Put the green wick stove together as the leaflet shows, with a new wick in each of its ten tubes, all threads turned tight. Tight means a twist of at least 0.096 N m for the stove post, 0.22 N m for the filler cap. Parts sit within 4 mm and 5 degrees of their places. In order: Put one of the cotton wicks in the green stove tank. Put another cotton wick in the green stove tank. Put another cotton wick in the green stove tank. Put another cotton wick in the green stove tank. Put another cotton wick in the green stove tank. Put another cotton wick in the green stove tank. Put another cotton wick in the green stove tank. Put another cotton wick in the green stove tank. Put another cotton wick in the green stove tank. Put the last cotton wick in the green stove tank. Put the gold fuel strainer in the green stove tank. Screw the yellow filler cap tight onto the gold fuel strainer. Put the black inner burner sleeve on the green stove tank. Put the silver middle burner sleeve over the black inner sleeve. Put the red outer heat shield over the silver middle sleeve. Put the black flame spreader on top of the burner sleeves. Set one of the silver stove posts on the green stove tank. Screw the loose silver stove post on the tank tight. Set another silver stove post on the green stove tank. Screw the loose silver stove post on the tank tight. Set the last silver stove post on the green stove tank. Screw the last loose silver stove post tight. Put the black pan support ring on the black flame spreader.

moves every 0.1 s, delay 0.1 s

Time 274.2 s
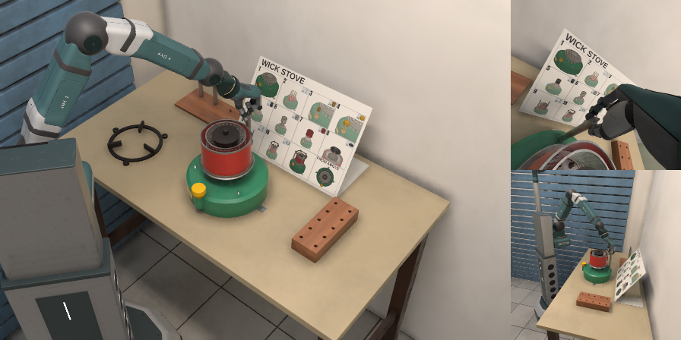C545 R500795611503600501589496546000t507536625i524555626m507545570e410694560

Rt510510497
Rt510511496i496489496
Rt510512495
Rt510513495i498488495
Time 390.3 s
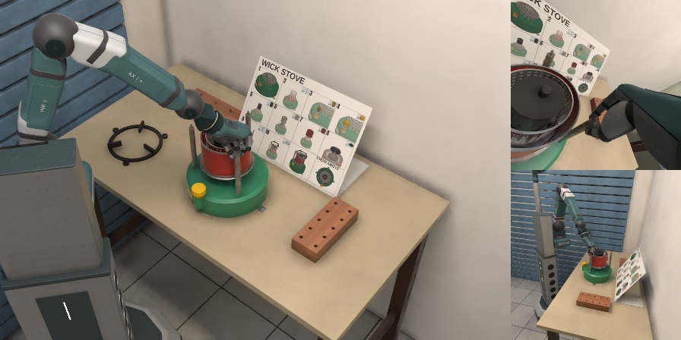C545 R492794568503600501598496520002t514534625i517559626m507544569e397686545

Rt503496500i498505500
Rt501496500
Rt496498500i504502500
Rt490501500i509499500
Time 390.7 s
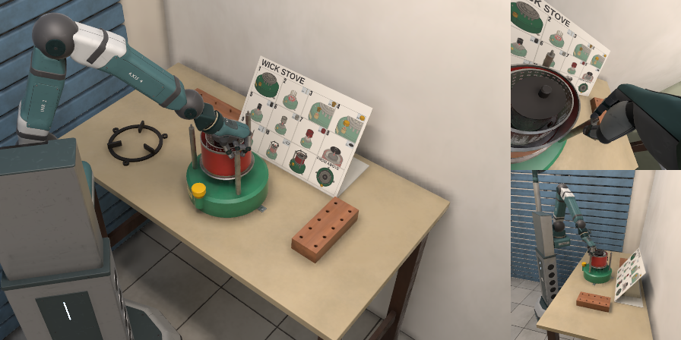C545 R492794568503600501598496520008t516530625i516563626m507544569e397686545

Rt487505500i511495500
Rt491507499i508494499
Rt498508499i502492499
Rt506511499i496489498
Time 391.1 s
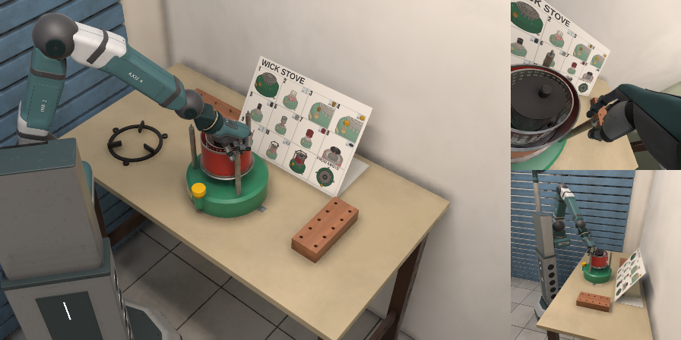C545 R492794568503600501598496520001t503535624i527558625m507544569e397686545

Rt510512498i494487496
Rt511508499i495491497
Rt511507499
Rt512508498i497492496
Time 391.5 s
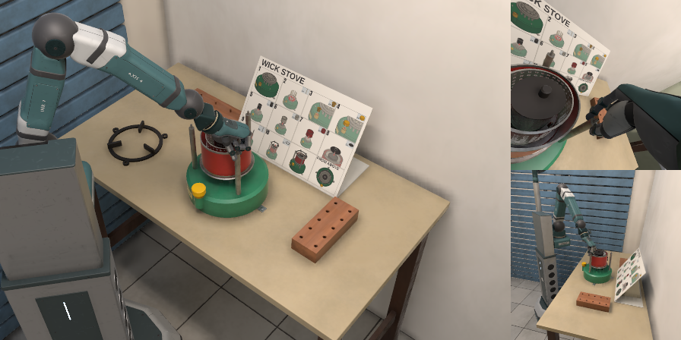C545 R492794568504600501598496520000t506538625i524555626m507544569e397686545

Ri497491496
Rt511511496i497490495
Ri496489496
Rt510512495i496488495
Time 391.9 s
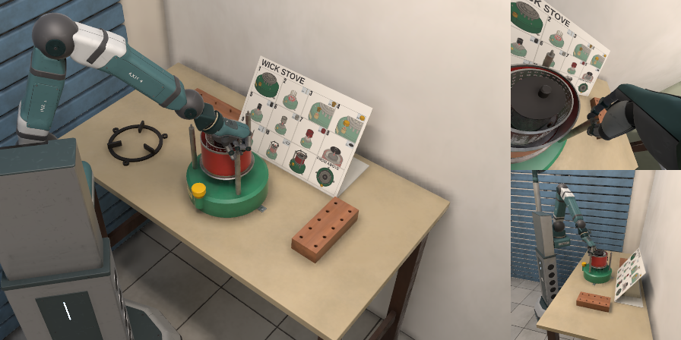C545 R492794568503600501598496520000t510536625i521558626m507544569e397686545

hold
Rt508514495
Rt503500500i500501500
Rt502497500i499504500
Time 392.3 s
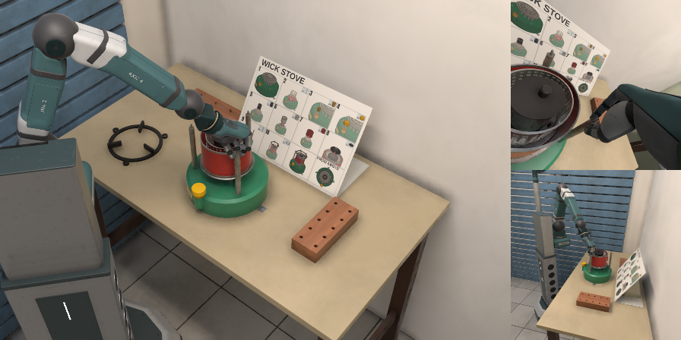C545 R492794568503600501598496520003t515534624i516559626m507544569e397686545

Rt502496500i500504500
Rt498497500i502503500
Rt492500500i507500500
Rt488503500i511497500
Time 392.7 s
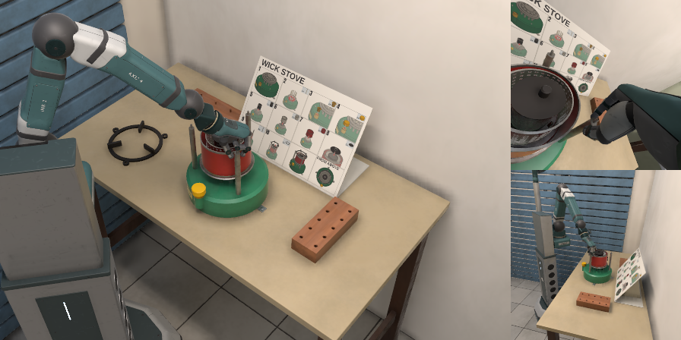C545 R492794568503600501598496520008t515530625i517563626m507544569e397686545

Rt488506500i510494500
Rt495507499i505493499
Rt503510499i498490498
Rt509512498i494488496
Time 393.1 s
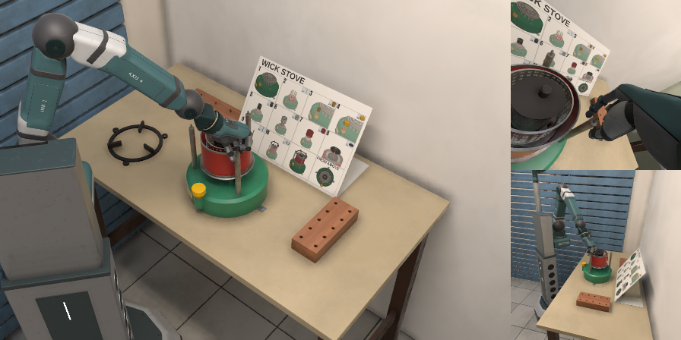C545 R492794568503600501598496520000t503536624i527557625m507544569e397686545

Rt512508499i495491497
hold
Rt511508498i497492497
Ri496491496
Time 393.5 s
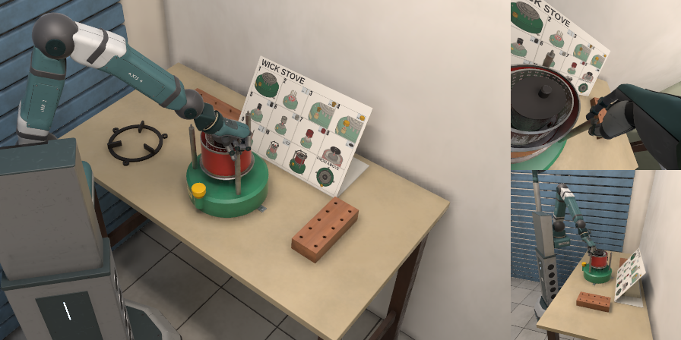C545 R492794568504600501598496520000t507537625i524556626m507544569e397686545

Rt510510497
Rt510511496i496490495
Rt511512496
Rt510513495i497488495
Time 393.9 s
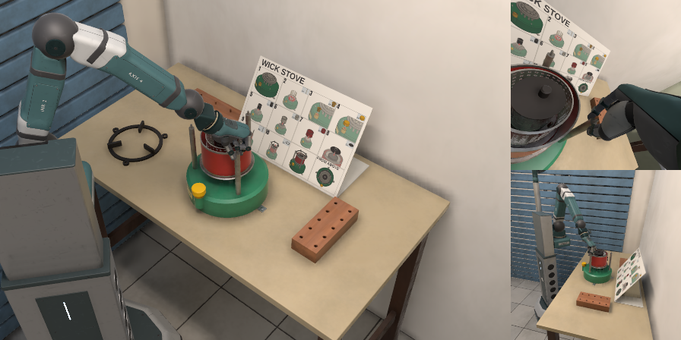C545 R492794568503600501598496520001t510535625i520558626m507544569e397686545

hold
R500500500t504500499i498500500
Rt503498499i500502500
Rt502496500i499505500
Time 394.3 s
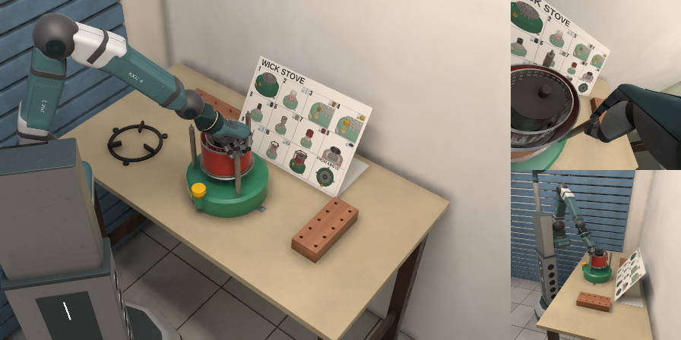C545 R492794568503600501598496520005t515532624i516560626m507544569e397686545

Rt499497500i500503500
Rt494499500i505502500
Rt489502500i510498500
Rt488505500i512495500
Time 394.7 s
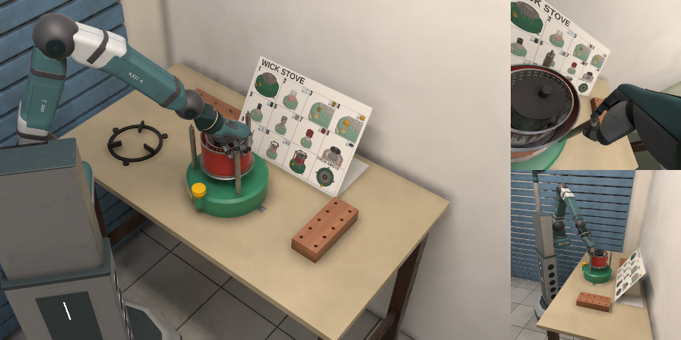C545 R492794568503600501598496520008t511530624i520563626m507544569e397686545

Rt492507500i507494500
Rt500509500i501492499
Rt507512499i495488497
Rt510512498i494487496
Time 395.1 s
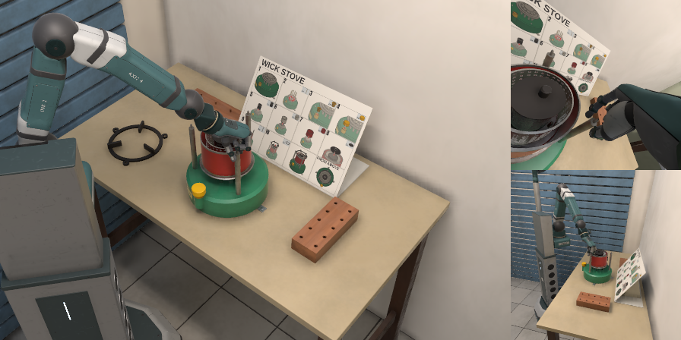C545 R492794568503600501598496520000t505538625i526555625m507544569e397686545

Rt511507499i496492497
Rt511507498i496492497
Rt511508498
Rt511509497i496491496
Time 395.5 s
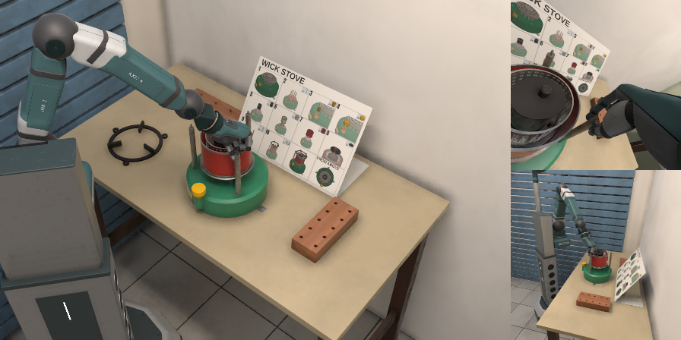C545 R492794568504600501598496520000t507537625i523556626m507544569e397686545

Rt511511496
Ri497490495
Rt510513495i497489495
hold
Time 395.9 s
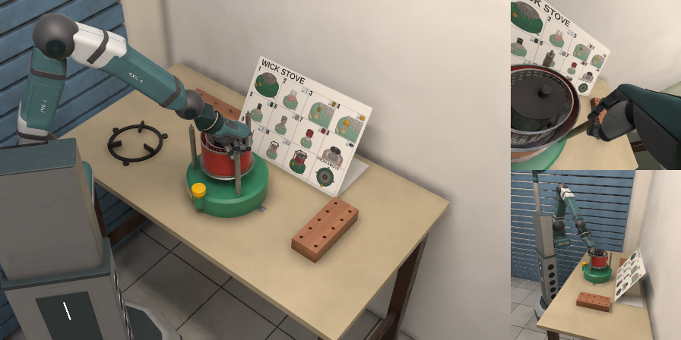C545 R492794568503600501598496520001t511535625i520558626m507544569e397686545

hold
Rt504499500i498501500
Rt503496500i498504500
Rt502496500i499505500
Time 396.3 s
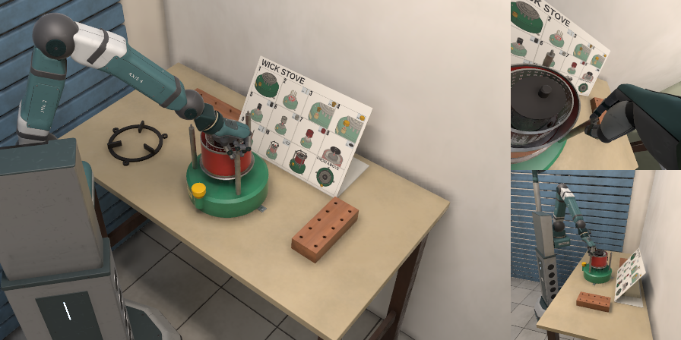C545 R492794568503600501598496520005t515532625i515561626m507544569e397686545

Rt497498500i503503500
Rt491501500i508500500
Rt488504500i511496500
Rt489506500i510494500
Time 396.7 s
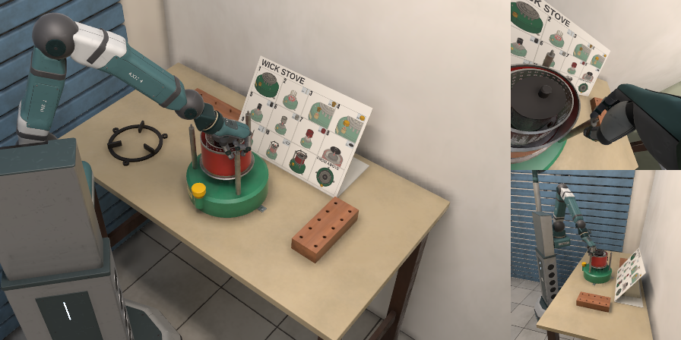C545 R492794568503600501598496520006t508531625i523562626m507544569e397686545

Rt497508499i504493499
Rt505511499i498490498
Rt510513498i494487496
Rt512508499i495491497
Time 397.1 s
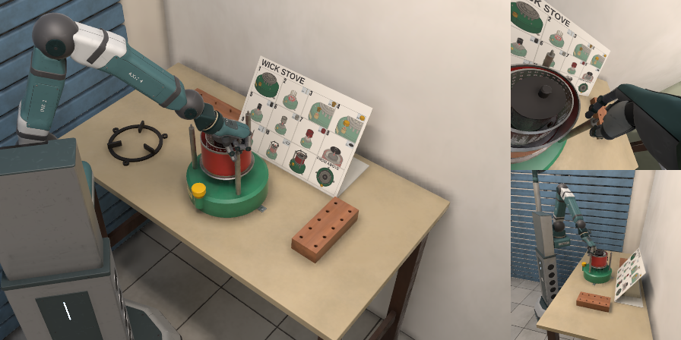C545 R492794568503600501598496520000t505538624i526555625m507544569e397686545

hold
Rt511508498i496492497
Ri496491496
Rt511510497i496491496
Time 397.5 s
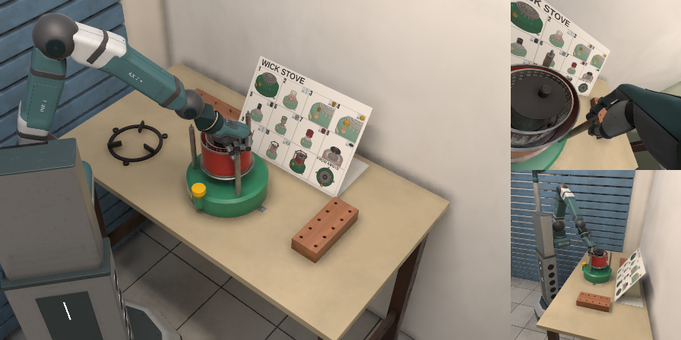C545 R492794568504600501598496520000t508536625i523556626m507544569e397686545

Rt511511496i496490496
Rt511512495
Ri497488495
hold
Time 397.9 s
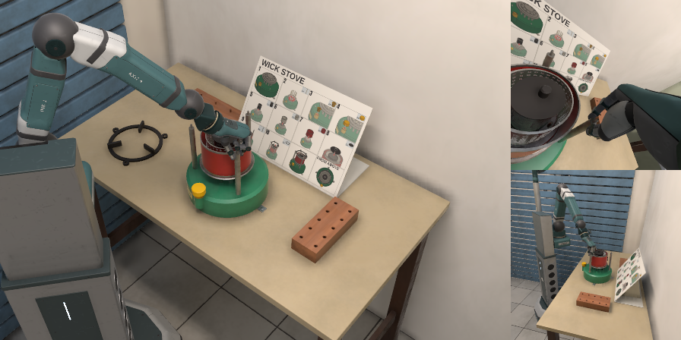C545 R492794568504600501598496520002t512534625i519558626m507544569e397686545

Rt504500500i498501500
Rt503498500i499504500
Rt502496500i499505500
Rt499497499i501503499
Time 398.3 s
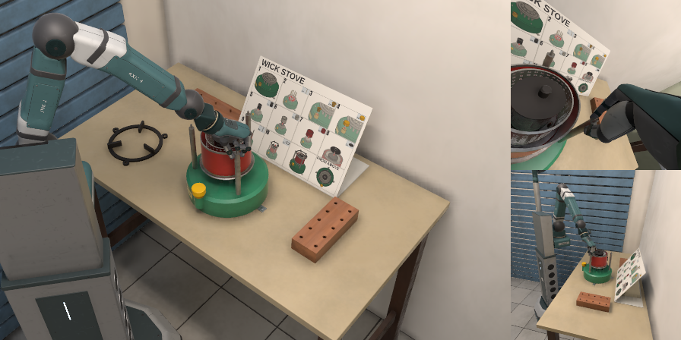C545 R492794568504600501598496520005t516532625i515561626m507544569e397686545

Rt493499500i506501500
Rt489503500i511497500
Rt488506500i511495500
Rt493507500i506493500
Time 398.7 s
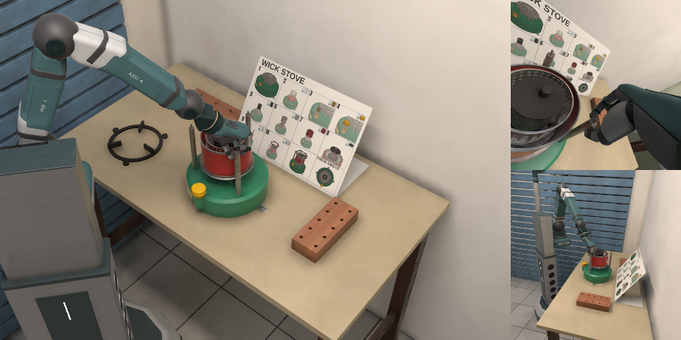C545 R492794568503600501598496520005t506532625i525561626m507544569e397686545

Rt501509499i499491498
Rt508512498i495488497
Rt510512498i494488496
Rt511507499i496492498
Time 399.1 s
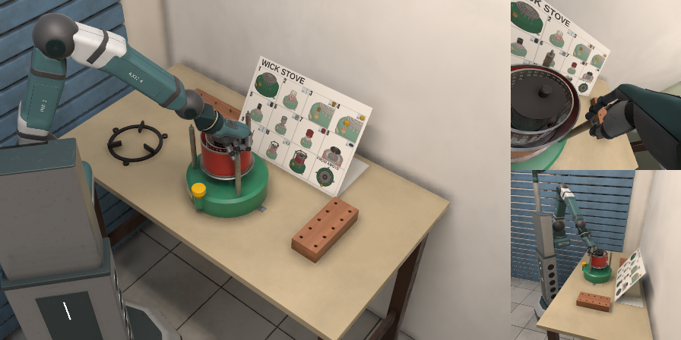C545 R492794568503600501598496520000t505539624i525554625m507544569e397686545

hold
Rt511508497i497492496
R500501500t511510497i496491496
Rt511511496i496490495
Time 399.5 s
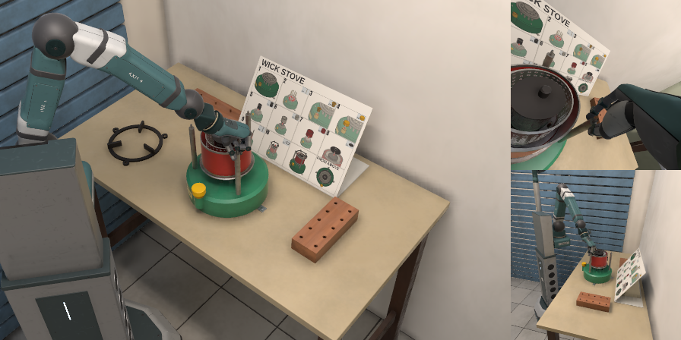C545 R492794568504600501598496520000t508536625i523556626m507544569e397686545

Ri496489495
Rt510513495
hold
Rt508514495i500488496
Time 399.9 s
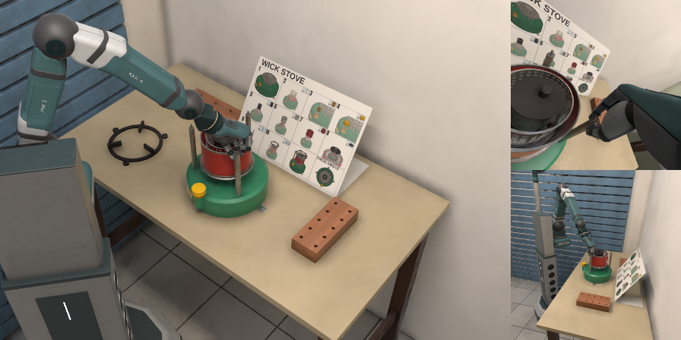C545 R492794568504600501598496520002t512534624i517558626m507544569e397686545

Rt504499500i499502500
Rt503496500i499505500
Rt501496500
Rt496498500i504502500
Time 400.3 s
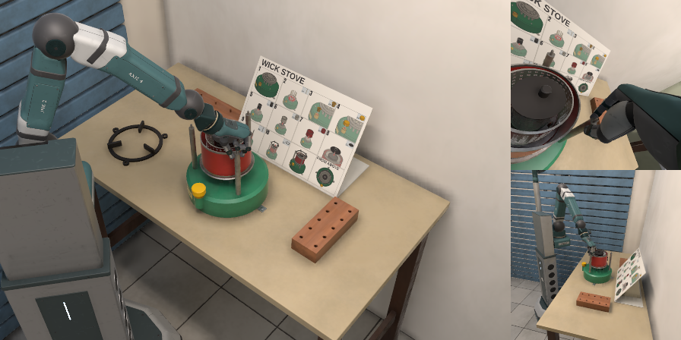C545 R492795568503600501598496520007t516531624i515562625m507544569e397686545

Rt490501500i509499500
Rt487505500i511496500
Rt491507500i509494500
Rt498508499i502492499
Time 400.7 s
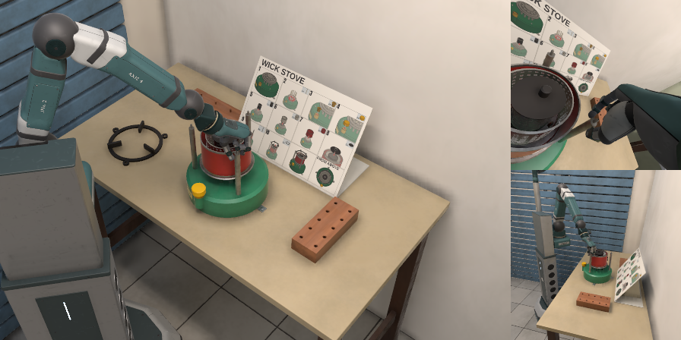C545 R492795568503600501598496520005t505532625i525561626m507544569e397686545

Rt506511498i496489497
Rt510512498i494487496
Rt511508499i495492497
Rt511507499
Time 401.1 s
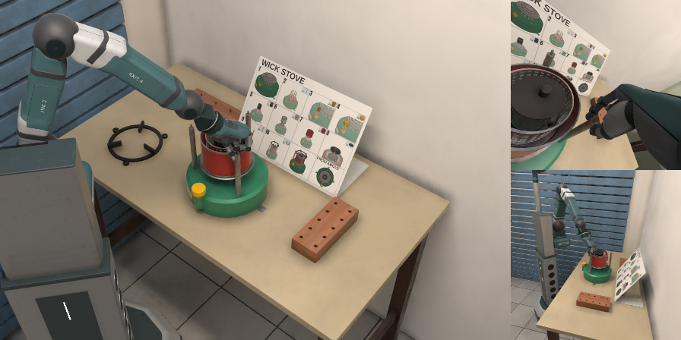C545 R492795568503600501598496520000t505538624i525554625m507544569e397686545

Rt511508498
Rt511509497i497491496
Ri497490496
Rt511511496i496490496
